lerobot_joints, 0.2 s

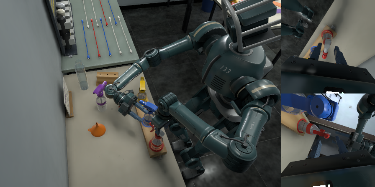R joints 68 7 -75 39 -36 96 -39, 473 45 199, -62 76 -20, -48 -16 86, 47. L joints 105 41 -104 112 -81 83 3, 416 151 225, 0 0 -100, 91 42 0, 42. Torso joints 394. Base. Camera 678 589 1087, -20 -60 -78, -96 27 4
{"right_j1.pos": 68.1, "right_j2.pos": 6.9, "right_j3.pos": -75.0, "right_j4.pos": 38.8, "right_j5.pos": -36.1, "right_j6.pos": 96.4, "right_j7.pos": -39.4, "right_grip.pos": 43, "left_j1.pos": 105.2, "left_j2.pos": 41.5, "left_j3.pos": -103.8, "left_j4.pos": 111.9, "left_j5.pos": -80.7, "left_j6.pos": 82.8, "left_j7.pos": 2.9, "left_grip.pos": 38, "t1.pos": 394.0, "forward.pos": 0.0, "left.pos": 0.0, "turn_left.pos": 0.0}

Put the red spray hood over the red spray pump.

{"right_j1.pos": 71.2, "right_j2.pos": 17.2, "right_j3.pos": -76.0, "right_j4.pos": 55.4, "right_j5.pos": -35.4, "right_j6.pos": 85.2, "right_j7.pos": -23.7, "right_grip.pos": 43, "left_j1.pos": 106.2, "left_j2.pos": 41.5, "left_j3.pos": -102.9, "left_j4.pos": 111.7, "left_j5.pos": -79.4, "left_j6.pos": 84.1, "left_j7.pos": 2.7, "left_grip.pos": 38, "t1.pos": 395.0, "forward.pos": 0.1, "left.pos": 0.2, "turn_left.pos": 0.0}
